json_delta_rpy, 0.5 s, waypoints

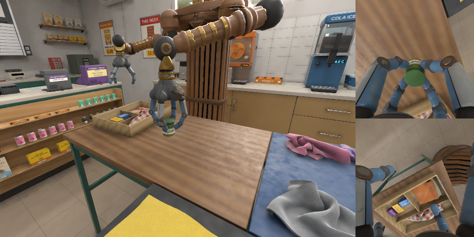R 442 -424 227, 0 0 -100, -27 96 0, 134, tips 0 -77 179, 146 0 157, 0 77 179, -146 0 158. L 757 239 137, 0 0 -100, 96 26 0, 46, tips 0 33 178, 33 0 178, 0 -33 177, -33 0 178. Base. Camera 1230 616 391, -77 -53 -36, -57 82 -2

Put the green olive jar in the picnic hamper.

{"right": {"position": {"x": 0.0, "y": -0.6, "z": 0.2}, "thumb": {"thumb_x": 0.0, "thumb_y": -0.7, "thumb_z": 0.0}, "index": {"index_x": 0.1, "index_y": 0.0, "index_z": -0.1}, "middle": {"middle_x": 0.0, "middle_y": 0.4, "middle_z": 0.0}, "ring": {"ring_x": -0.3, "ring_y": 0.0, "ring_z": -0.2}}, "left": {"position": {"x": -61.7, "y": -177.0, "z": 11.3}, "rotation": {"roll": -0.1, "pitch": 0.4, "yaw": 13.5}, "grip": 0.16, "thumb": {"thumb_x": 0.0, "thumb_y": -3.1, "thumb_z": -1.2}, "index": {"index_x": -4.4, "index_y": 0.8, "index_z": -1.6}, "middle": {"middle_x": -0.1, "middle_y": 4.4, "middle_z": -2.2}, "ring": {"ring_x": 5.0, "ring_y": 2.0, "ring_z": -2.0}}, "base": {"forward": 0.1, "left": -0.1, "turn_left": 0.0}}
